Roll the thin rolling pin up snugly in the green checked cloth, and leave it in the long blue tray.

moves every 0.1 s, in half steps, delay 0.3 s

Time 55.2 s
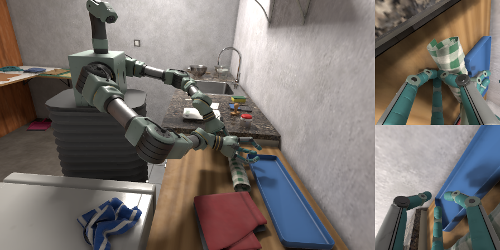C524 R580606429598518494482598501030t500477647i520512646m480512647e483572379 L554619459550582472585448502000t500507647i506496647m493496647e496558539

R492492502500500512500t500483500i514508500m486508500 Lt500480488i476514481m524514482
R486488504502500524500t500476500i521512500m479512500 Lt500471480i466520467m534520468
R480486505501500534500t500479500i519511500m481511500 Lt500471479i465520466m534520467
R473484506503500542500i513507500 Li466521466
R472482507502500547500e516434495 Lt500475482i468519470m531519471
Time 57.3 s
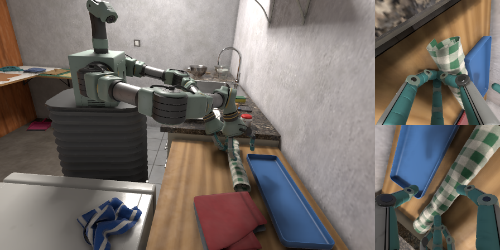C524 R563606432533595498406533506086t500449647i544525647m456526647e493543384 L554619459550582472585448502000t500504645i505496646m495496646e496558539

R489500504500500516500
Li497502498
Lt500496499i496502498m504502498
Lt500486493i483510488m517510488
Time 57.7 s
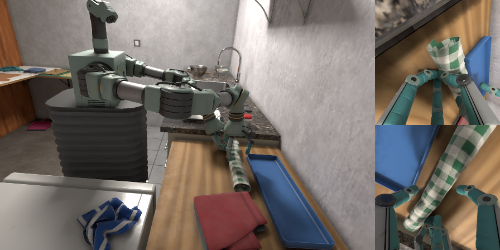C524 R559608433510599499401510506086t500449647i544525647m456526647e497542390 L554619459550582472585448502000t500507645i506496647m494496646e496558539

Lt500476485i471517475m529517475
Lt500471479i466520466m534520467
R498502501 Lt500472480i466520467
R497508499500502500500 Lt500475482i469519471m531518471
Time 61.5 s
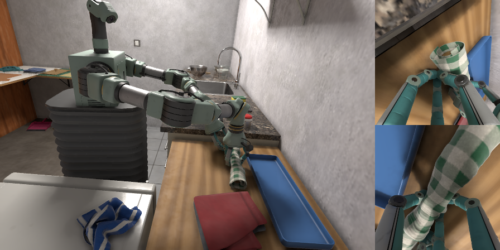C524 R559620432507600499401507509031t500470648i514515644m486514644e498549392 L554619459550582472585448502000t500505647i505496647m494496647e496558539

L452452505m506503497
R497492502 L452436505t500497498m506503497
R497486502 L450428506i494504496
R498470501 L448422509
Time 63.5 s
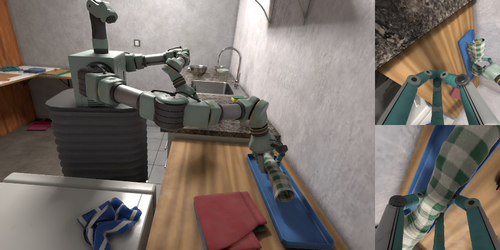C524 R586606403541591499409541504030t500470648i514515644m487514644e493548385 L517584471550582472585448502000t500506647i506495648m493496648e495528556

hold
R497494502499500498500
hold
hold
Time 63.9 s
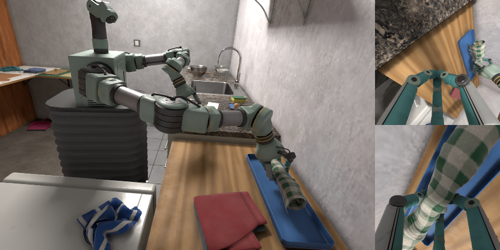C524 R590607398546589499411546503030t500471648i514515644m487514644e493550385 L517584471550582472585448502000t500506647i506495648m493496648e495528556

hold
Lt500497498i495503497
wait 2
Lm505503497
Lt500496498
hold
R498496504
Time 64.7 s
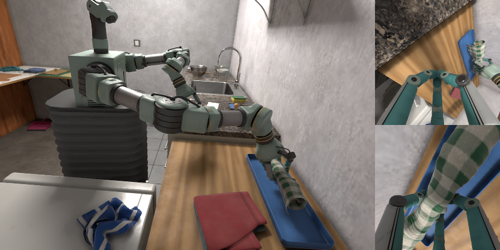C524 R590607398547588498412547502030t500471648i514515644m487514644e493550385 L518584471550582472585448502000t500507647i506495648m493496648e495528556

R504502502501500497500
R511512503500500496500
R516524504499500494500
R515532505499500494500i494489496
R503536505500500496500
R488536503
R476530502
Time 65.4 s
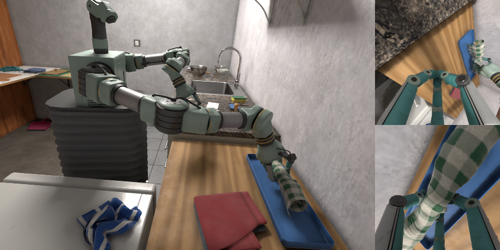C524 R592609398548588499412548502030t500471648i514515644m487514644e494552386 L517584470550582472585448502000t500507647i506495647m493496647e495528556

R469524502e491508484 L496496500
R471514503
R477508504
R485502502
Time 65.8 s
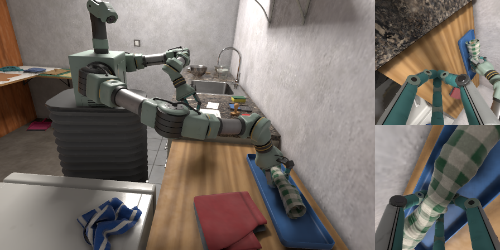C524 R592616399550587498413550502030t500471648i513515644m487514644e494555386 L518584471550582472585448502000t500507647i506495647m493496647e495528556

hold
hold
hold
R495496503
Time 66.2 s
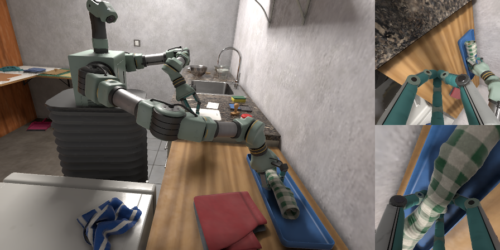C524 R589618399550587498413550502030t500471648i513515644m487514644e491555383 L517583470550582472585448502000t500507647i506495647m493496647e495528556

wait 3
Rt500515495i496491497m503492497 Lt500501499i499501498m501500498
R497494502t500502498i508498501m491498501 Lt500518501i514492501m486492501
Rt500488499i522506503m478506503 Lt500536501i530483501m470482501
Rt500483499i525511503m474509503 Lt500536500i534481500m467481500
Rt500483499i525510501m476510501 Lt500525499
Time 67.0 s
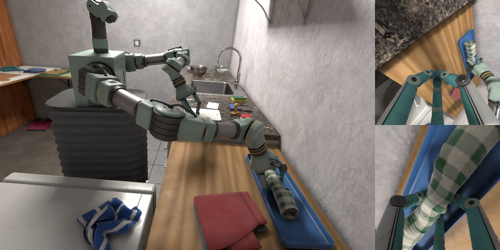C524 R589619399550587498413550502030t500471648i513515644m487514644e491555383 L517584470550582472585448502000t500507647i506495647m493496647e495528556

Rt500491499i520510500m481510500 Li513493498
Rt500498500i517508500m485508500 Li504498499m496498499
Ri512507500m489507500
R498504501m492506500 Lt500499500
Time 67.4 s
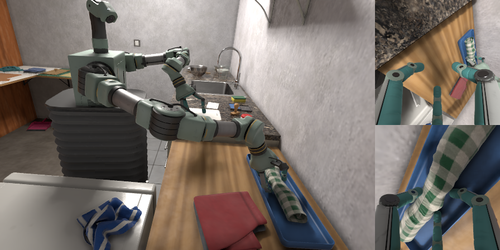C524 R589618399550587499413550502066t500455647i533520646m465519646e491555383 L517583470550582472585448502070t500544647i537478648m463478648e495528556

R497504502i505506500m495506500
R496502500i504506501m497506501
R496500500i502505501m499505501
R496498500i500505501m500505501
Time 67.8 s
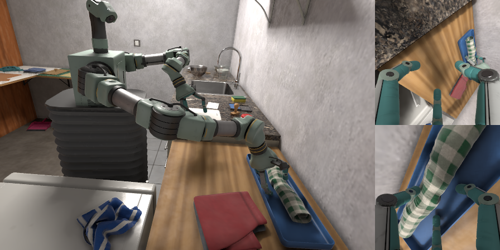C524 R589617399550587499413550503083t500453647i545523646m455523646e491555383 L517583470550582472585448502079t500548647i541476647m459476647e495528556

R496498500i499504501m501504501
R494494501i498504501m503503501
R491490501i497503501m504502501
R489478502i496502501m504501501
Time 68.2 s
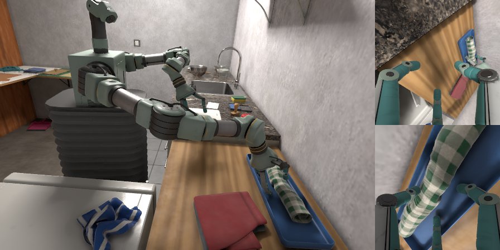C524 R589617399550587499413550503085t500453647i546525646m454525646e491555383 L517584470550582472585448502078t500547647i541476647m459476647e495528556

R485464502i496500500m504500500
R479448503i497497500m503497500
R471436505i498496499m502496499
R458430508
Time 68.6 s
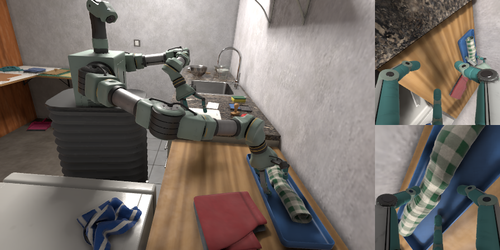C524 R588616399550587499413550502084t500453647i544528647m457527647e491554382 L517584470550582472585448502078t500547647i541476647m459476647e495528556

R446426510
R428428516
R414432520
R405438523
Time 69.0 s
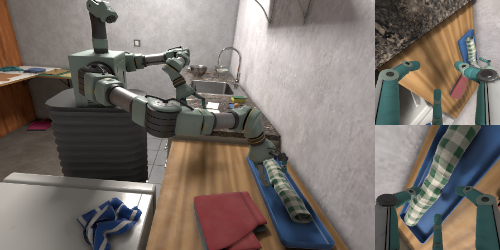C524 R585607399550587498413550503078t500453647i541524647m460524647e488550378 L517583470550582472585448502078t500547647i541476647m459476647e495528556

R397448525
R398454527
R399460526
R414466522e463480473
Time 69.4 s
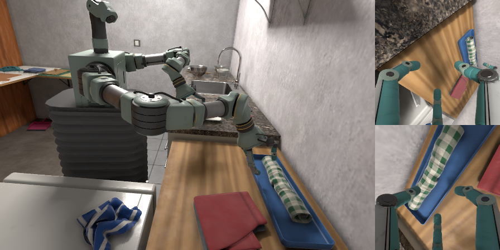C524 R573597402550586498414550502077t500453647i540524646m460523646e481545370 L517583470550582472585448502078t500547647i541476647m459476647e495528556

R432474518
R454482513
hold
hold
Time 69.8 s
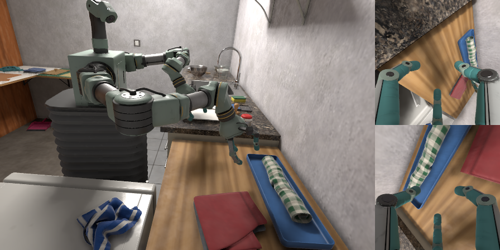C524 R557591405550586498414550502077t500453647i540524646m460523646e472541363 L517583470550582472585448502078t500547647i541476647m459476647e495528556

hold
hold
hold
hold
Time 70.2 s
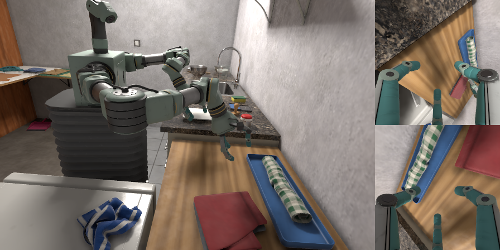C524 R552589407550587498413550503077t500453647i540524646m460523646e470540361 L517583470550582472585448502078t500547647i541476647m459476647e495528556

hold
hold
hold
hold
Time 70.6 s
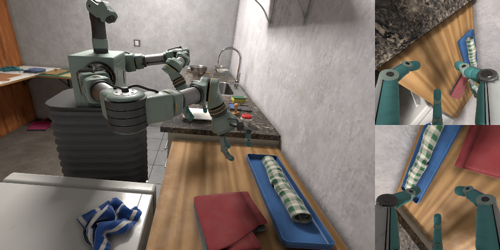C524 R552589407550587498413550502077t500453647i540524646m460523646e470540361 L517583470550582472585448502078t500547647i541476647m459476647e495528556

hold
hold
hold
hold
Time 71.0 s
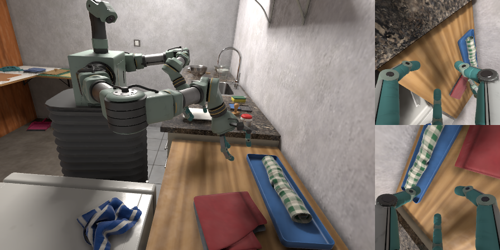C524 R552589407550587498413550502077t500453647i540524646m460523646e470540361 L517583470550582472585448502078t500547647i541476647m459476647e495528556

done
